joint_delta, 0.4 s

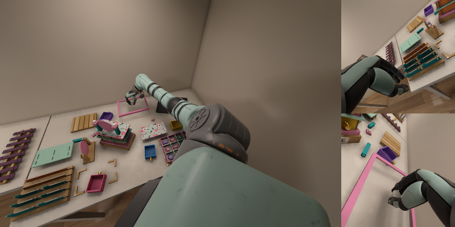R joints 37 41 1 53 85 -79 -26, 572 -442 76, 0 0 -100, 86 50 0, 10, tips 13 28 104, 18 51 105, 3 51 105. L joints 20 15 8 128 80 -136 44, 423 238 195, 0 0 -100, -93 38 0, 14, tips 13 -26 105, 17 -52 106, 3 -52 106. Torso joints 310. Base. Head -59 46. Camera 66 -70 637, 31 -59 -75, -85 -52 5

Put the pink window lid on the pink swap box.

R458513509560513487526490t502516494i499490496m501495498 L500500500501500499501501t500500500i500499500 B500500500 E500500
